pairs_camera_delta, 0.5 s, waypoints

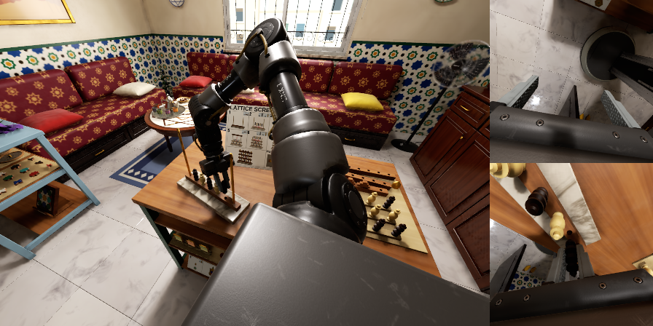R -77 88 653, 20 90 39, 80 -38 46, 19. L -329 284 228, 0 77 64, 96 17 -20, 110. Base. Head -62 40. Camera 1373, 0 -77 -64

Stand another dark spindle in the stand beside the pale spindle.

R: position x=+0 y=+22 z=+18 grip=-19 | L: position x=+0 y=+0 z=+0 | base forward=+0 left=+0 turn_left=+0.0 | head pan=+0.1 tilt=+0.0
